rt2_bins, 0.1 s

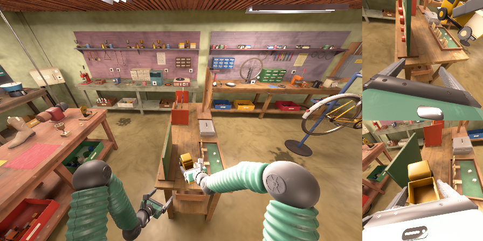R 583 -51 1177, 76 27 -60, 33 -94 -1, 88. L 464 112 1065, 74 -34 -57, -41 -91 0, 105. Base. Head 0 35. Camera 121 0 1861, 82 0 -57, 0 -100 0

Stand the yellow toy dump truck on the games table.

0 139 127 114 128 131 119 70 128 128 128 128 128 128 10 128 128 128 128 128
